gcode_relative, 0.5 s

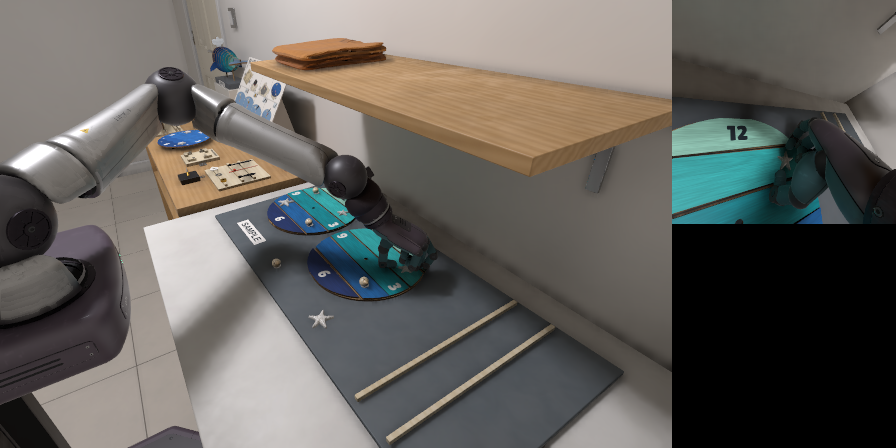R 631 -81 12, 0 0 -100, 78 -62 0, 21, tips 16 22 107, 17 71 108, 7 45 63, -10 43 56, -22 42 51. Base. Camera 224 -547 492, 41 75 -52, 86 -50 -4

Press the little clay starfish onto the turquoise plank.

G91 G1 X-2.4 Y-3.3 Z8.3 A0.0 B0.0 C0.0 S19.8
M100 (thumb) 0.3 1.7 0.0
M100 (index) 0.0 -1.3 -0.7
M100 (middle) 0.0 -1.0 7.9
M100 (ring) 0.2 -2.7 4.3
M100 (little) -0.8 0.2 3.6
